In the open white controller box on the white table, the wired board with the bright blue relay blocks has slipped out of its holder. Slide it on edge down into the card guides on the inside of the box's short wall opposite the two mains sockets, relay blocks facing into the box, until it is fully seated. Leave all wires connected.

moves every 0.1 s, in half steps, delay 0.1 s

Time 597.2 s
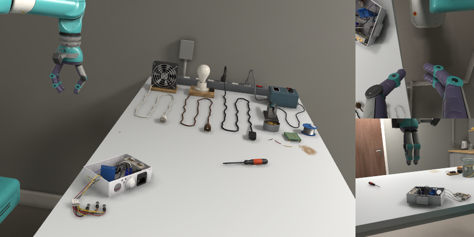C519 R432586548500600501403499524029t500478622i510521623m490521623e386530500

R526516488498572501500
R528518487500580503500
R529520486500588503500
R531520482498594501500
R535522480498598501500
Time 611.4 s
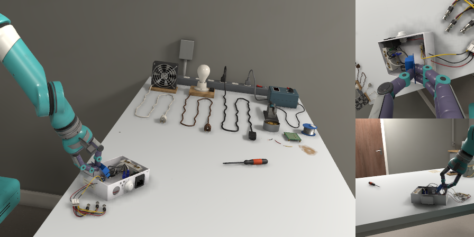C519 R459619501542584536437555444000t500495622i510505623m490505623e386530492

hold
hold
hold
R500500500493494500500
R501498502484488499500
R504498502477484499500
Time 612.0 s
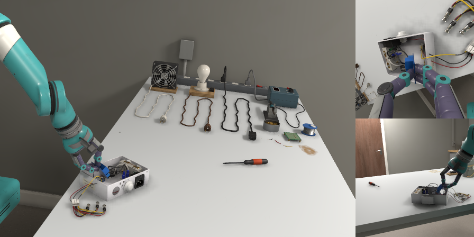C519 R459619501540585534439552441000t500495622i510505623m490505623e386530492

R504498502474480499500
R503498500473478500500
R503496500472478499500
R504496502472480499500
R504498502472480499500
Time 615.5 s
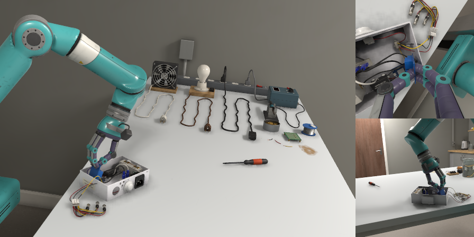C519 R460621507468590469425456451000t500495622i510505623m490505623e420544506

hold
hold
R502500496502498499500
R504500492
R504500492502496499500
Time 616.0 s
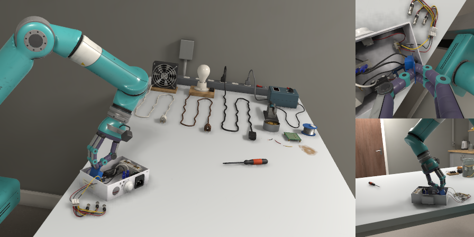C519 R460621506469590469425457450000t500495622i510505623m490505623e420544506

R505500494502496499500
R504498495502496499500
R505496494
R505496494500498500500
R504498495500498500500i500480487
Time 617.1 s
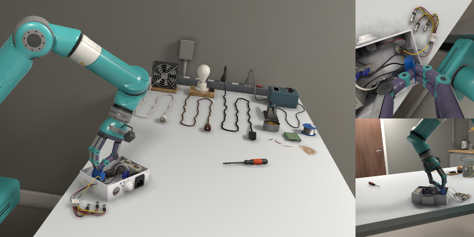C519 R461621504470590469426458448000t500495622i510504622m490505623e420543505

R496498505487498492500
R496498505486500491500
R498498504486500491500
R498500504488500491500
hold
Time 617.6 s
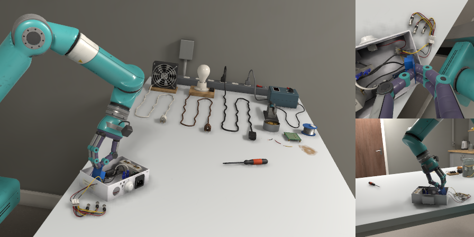C519 R461621505477588458423457452000t500495622i510504622m490505623e418542508

hold
hold
R498502504495506504500
R499502508492512506500
R501504512490514507500
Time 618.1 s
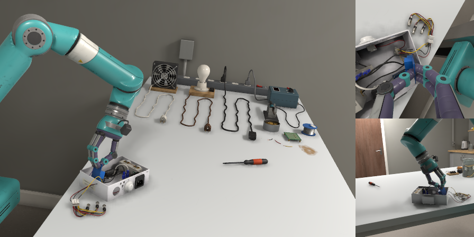C519 R460621506475586456422455457000t500495622i510504622m490505623e419544509

R500504510492512509500
R499508506494508505500
R498510501
R499512498
R499510498
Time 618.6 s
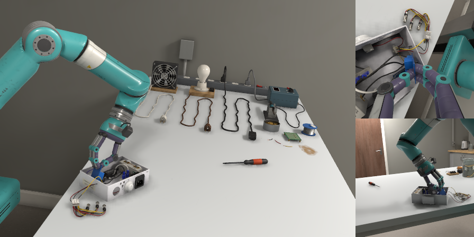C519 R460623507469583454421451463000t500495622i510504622m490505623e423547511

R503508498
R505502496
R506500495
R505500496i500480489
R502498496500496500500
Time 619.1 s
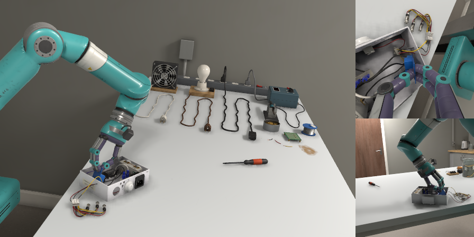C519 R461624506469583454421450463000t500495622i510504622m490505623e424547511

R500496497500492500500
R500494497500490500500
R500496497500492500500
R499498498500494500500
R500498500
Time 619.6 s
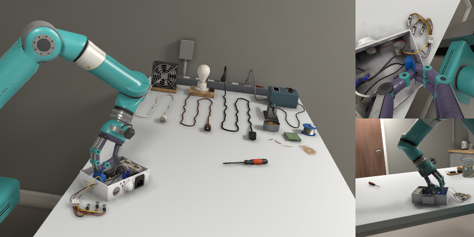C519 R461623506472583452424451458000t500495622i510505623m490505623e422546511

hold
hold
R499498498500498500500
R499496498500496500500
R499496498500494500500
R502496499500494500500
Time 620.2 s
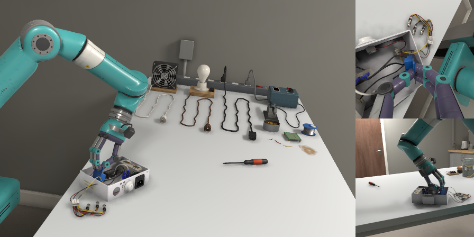C519 R461622506473583452425451456000t500495622i510505623m490505623e422546511

R502496499502494499500
R500496497502494499500
R499496496504494499500
R500498497503494500500
R500498497502496499500
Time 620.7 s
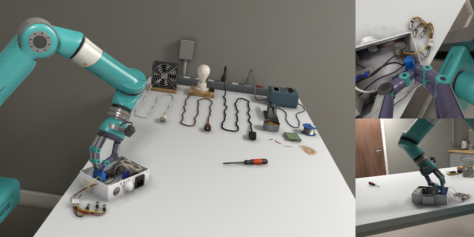C519 R461621505476585452427452451000t500495622i510505623m490505623e420544510

hold
hold
hold
hold
R500502497502500499500
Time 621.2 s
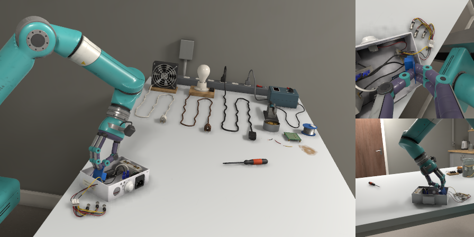C519 R462621505477585452427453450000t500495622i510505623m490505623e420544510

R500502497504500499500
R499502496504498499500
R499502496504498499500
R500502497504498499500
hold
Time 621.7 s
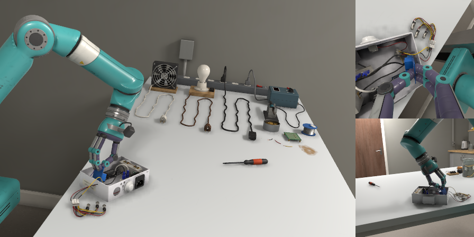C519 R461622504479586455427455448000t500495622i510505623m490505623e419543509

hold
hold
R499498498502502499500
R499494498503504498500
R497494502505506496500
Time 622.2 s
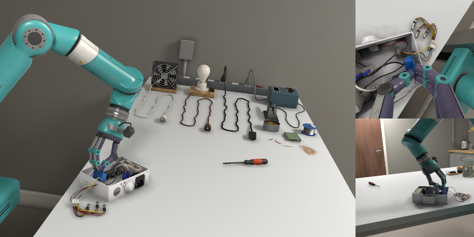C519 R461621504479587456427456448000t500495622i510505623m490505623e418543508

R494498505
R492500506502504499500
R492500506
R495502504502502499500
R498506501
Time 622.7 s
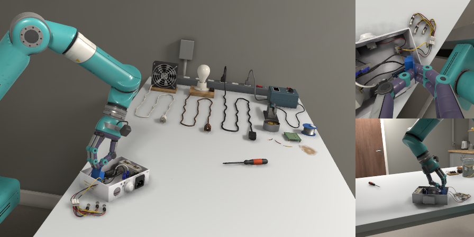C519 R460621505479589459424458449000t500495622i510505623m490505623e417542508

R500508500
R500508500
R500504497499498498500
R502500496500496497500
R502498496502494499500
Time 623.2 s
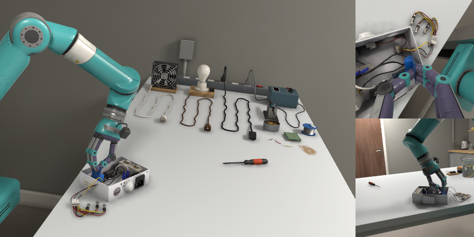C519 R460622505480589459424459449000t500495622i510505623m490505623e417542508

R502498496502494499500
R502500496
hold
hold
hold
R498498497502498496500
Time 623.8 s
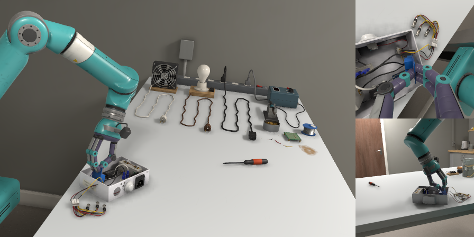C519 R460622504482589459426460446000t500495622i510505623m490505623e416541507

R496498495505498494500
R498498494506498495500
R501498494506498498500
R504498495
R504498495503496500500
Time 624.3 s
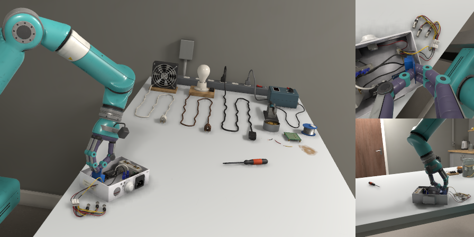C519 R460622503486591462425465443000t500495622i510505623m490505623e414539505

hold
hold
hold
hold
R505496496508500507500
R508492494515498517500
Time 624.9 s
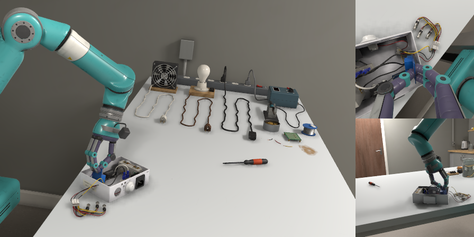C519 R461622503486592463427465442000t500495622i510505623m490505623e414539505

R508492491514498519500
R508496494511498515500
R508496494509498513500
R507496492511498515500
R507498492512498513500
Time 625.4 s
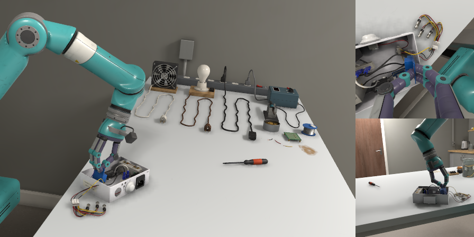C519 R463620501473593473433462436000t500495622i510505623m490505623e419542502

R506498495511500512500
hold
R502500499502500503500
hold
hold
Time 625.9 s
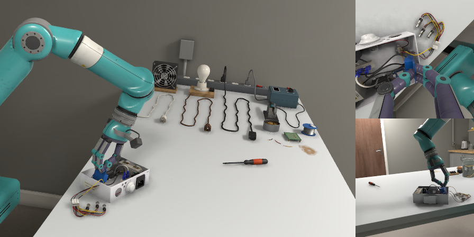C519 R463620500467592479435462434000t500495622i510505623m490505623e422544501

R495498504497498500500
R492498509495498496500
R488498511492492496500
R488498511490488497500
R488496511490486497500
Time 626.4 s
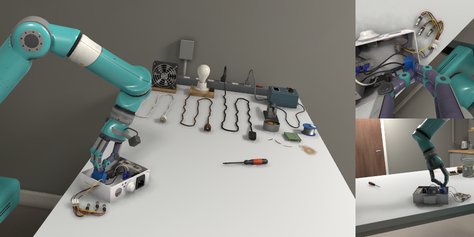C519 R462620502470592474437460433000t500495622i510505623m490505623e419542503

R489496508490484497500
R488498507492484496500
R488500504495486496500
R492502503499490498500
R497504502
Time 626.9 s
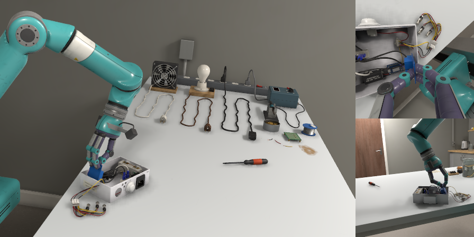C519 R459619503476591465445458428000t500495622i510505623m490505623e415540505

R498506501
hold
R500502500
Rt500522486i500479487m500480488
hold
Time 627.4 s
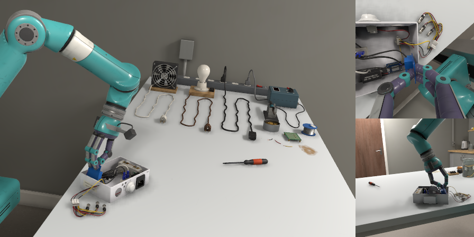C519 R459620504477591465446458427000t500495622i510505623m490505623e416540505

hold
R496500495508500494500
R494498492516500488500
R492498489519502486500
R493498490519500486500
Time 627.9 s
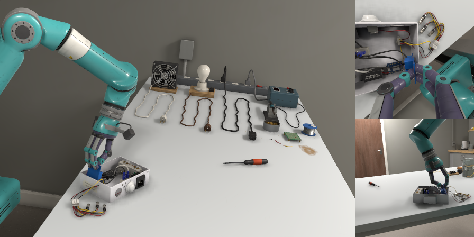C519 R458620503481594471444466425000t500495622i510504623m490505623e411537502

R495500489521500485500
R493500490521500485500
R493500490519500486500
R493502490519500486500
R493502490519500486500
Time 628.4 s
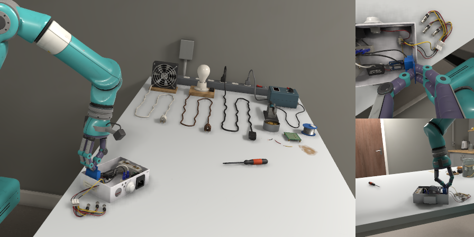C519 R457620501494599488441487421000t500495622i510504623m490505623e402533497

R493502490519500486500
R498502494513500491500
hold
R500502500
hold
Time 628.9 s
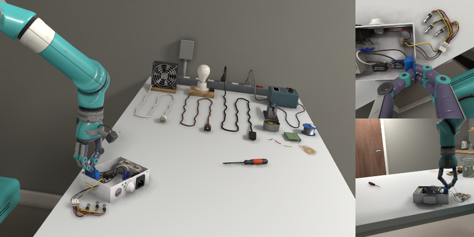C519 R456620499502600499440501420000t500495622i510504623m490505623e397532495

R500500500498500501500
R505498504493500508500
R508494507487500512500
R511494505487500517500
R512496499492500516500
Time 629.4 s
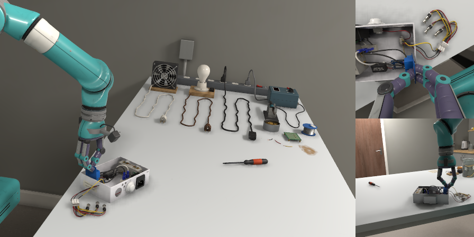C519 R457619500496600493440493420000t500495622i510504623m490505623e401533496

R515500497495500516500
R515500497493500518500
R513504498493500518500
R513506498495500516500
R510506497497498510500
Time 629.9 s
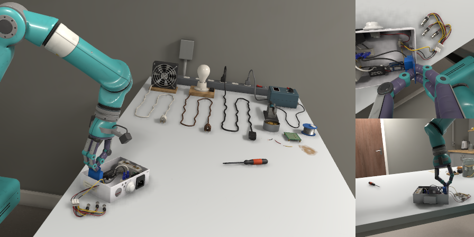C519 R460619499481598488442479421000t500495622i510504623m490505623e412537498

R506502495
R502500496499500498500
hold
hold
hold
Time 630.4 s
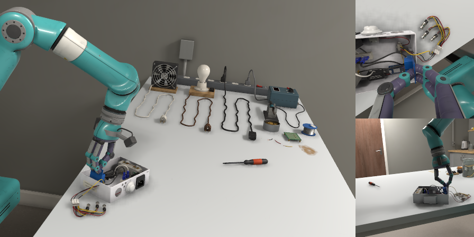C519 R461620498479597487443477421000t500495622i510504623m490505623e413538498

hold
R500500497
R502500496
R503500498
R503500498
R503500498
hold
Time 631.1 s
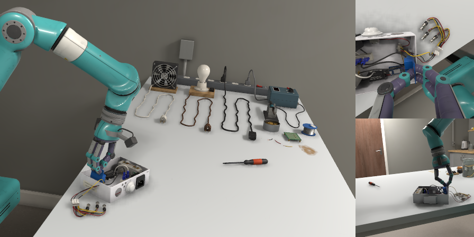C519 R462620498479597487443477421000t500495622i510504623m490505623e414538498

hold
hold
R500500497499500496500
R502498496500498493500
R500498497
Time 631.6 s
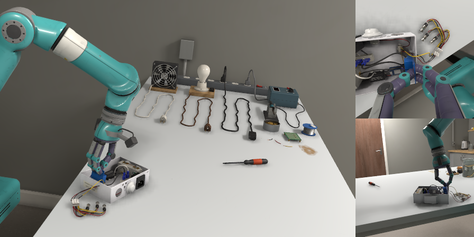C519 R462620497482597486443478421000t500495622i510504623m490505623e413538497

hold
hold
R502502499501498502500
R500504497504496502500
R502504496504496502500
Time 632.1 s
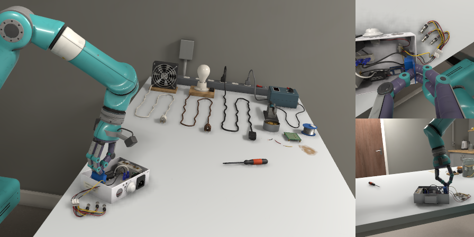C519 R462620497482598487444479420000t500495622i510504623m490505623e413538497

hold
hold
R502502499
hold
hold
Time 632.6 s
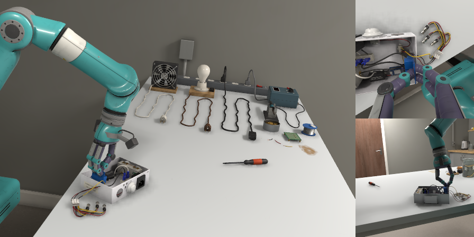C519 R462620497481598488445480419000t500495622i510504623m490505623e413538497

hold
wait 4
R500498497500498497500
R500496497
R500496497500498497500
R500498497500498497500
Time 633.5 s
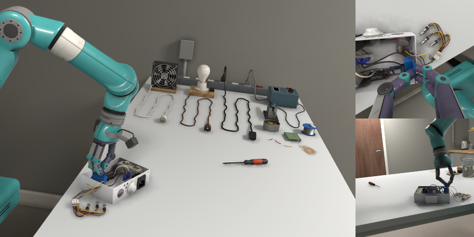C519 R462620496483598488446481418000t500495622i510504623m490505623e412538497

R500498497499498496500
R500498497499498496500
R500498500
hold
hold
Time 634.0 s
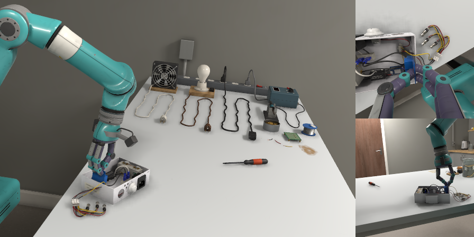C519 R463619496486598488446482418000t500495622i510504623m490505623e411537496

hold
R502500499499498498500
R502500496
R502500496499498498500
hold
hold
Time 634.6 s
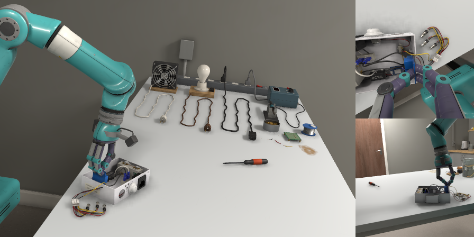C519 R463619495487598487447482417000t500495622i510504623m490505623e411537496

hold
R502500503492498503500
R505500506486498508500
R507502510481496511500
R506502508481496511500
R506502508481496511500
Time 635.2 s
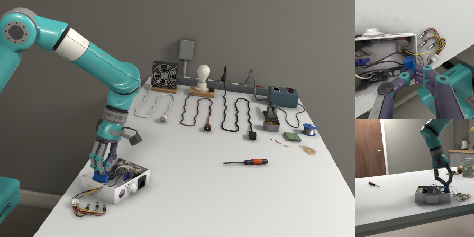C519 R464619496481595476451469419000t500495622i510504623m490505623e415540500

R504504509480498510500
R504504509480498510500
R506504508483496510500
R504502505488498507500
hold
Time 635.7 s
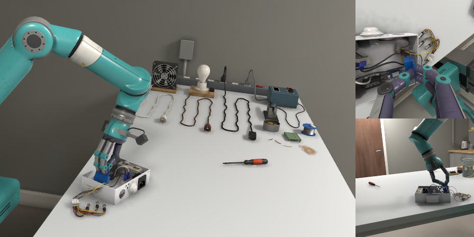C519 R465620498473588461456453423000t500495622i510504623m490505623e421544505

R500500500
hold
hold
R498500501499498496500
R496502501497498492500
R494502499498498491500
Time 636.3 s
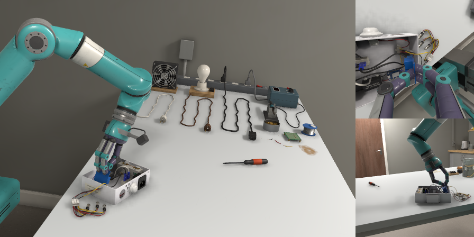C519 R465620498475588460456453424000t500495622i510504623m490505623e420543505

R496502498501500492500
hold
hold
hold
R498500494510502493500
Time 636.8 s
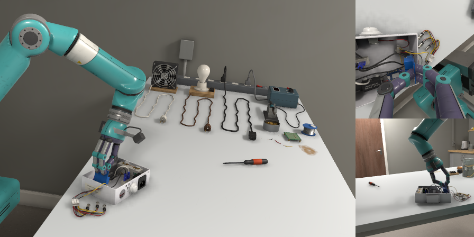C519 R464621498479589460453455424000t500495622i510504623m490505623e419542504

R495500489522502486500
R492498486528502484500
R493500488525500487500
R496502491519500489500
R497504492514500492500
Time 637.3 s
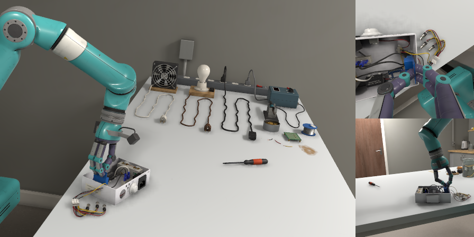C519 R463621496489597477449474418000t500495622i510504623m490505623e411537498

R496504495512500493500
R498506497511500495500
hold
hold
R502500499
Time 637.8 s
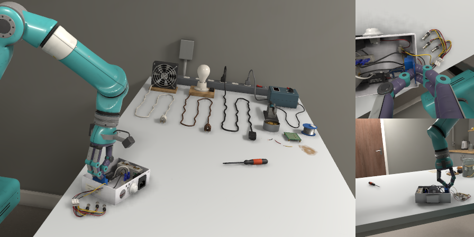C519 R463622495494599485448484416000t500495622i510504623m490505623e408536497

hold
R500500500
R500502503501502502500
R498504504503504500500
R498504507503504500500
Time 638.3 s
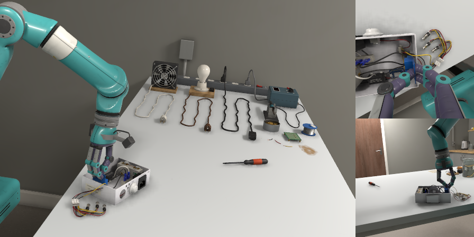C519 R463622495493599486447484417000t500495622i510504623m490505623e409536497

R497504510502504499500
R497506510503506500500
R496506508503506500500
R498504507
R498502507500504500500
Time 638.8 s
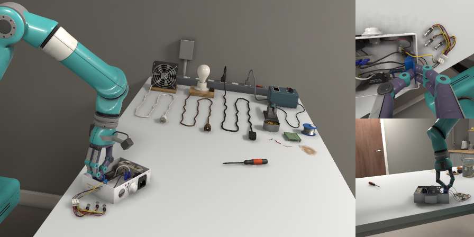C519 R462623497493599488444486419000t500495622i510504623m490505623e409536497

hold
hold
hold
hold
hold
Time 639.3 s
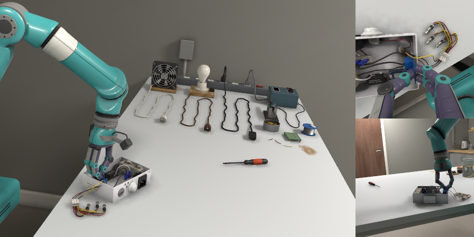C519 R462623498492599488442486419000t500495622i510504623m490505623e409536497

hold
Rt500513493i500488494m500489494
Rt500501500i500499500m500499500
Rt500499500i500501500m500501500
Rt500498500i500502500m500502500
Rt500497499i500503499m500503499
Rt500495500i500506500m500505500
Rt500495500m500505500
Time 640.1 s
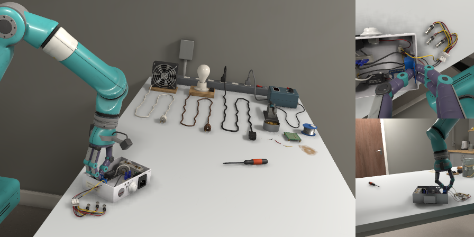C519 R462624498492599488442486419004t500490622i510509623m490509623e409536497

hold
hold
hold
R500498500
R500492500
R502486499501500502500
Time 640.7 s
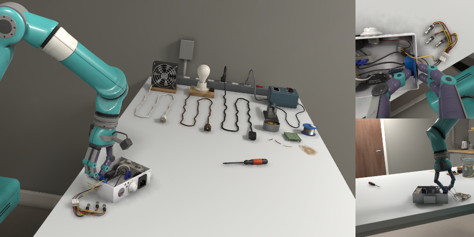C519 R462623498492599488442486420011t500487622i510512623m490512623e408536497

R503484500
R505484504
R507490510500498500500
R508496511
R508504511
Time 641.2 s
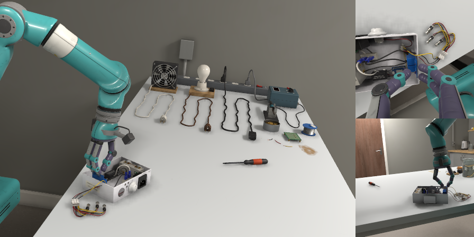C519 R463620499492599489443486419011t500487622i510512623m490512623e409536497

R505506506
R502508503
R500506500
R500508500
R500508500
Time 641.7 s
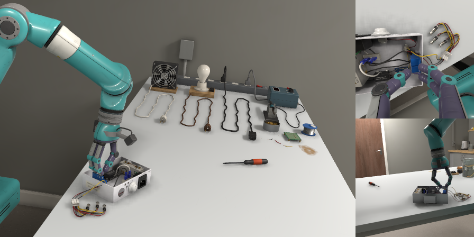C519 R464622500492599489443486419011t500487622i510513623m490512623e410536498

R500508500
hold
R500504500m500501501
hold
Rm500502501
hold
Rm500503502
hold
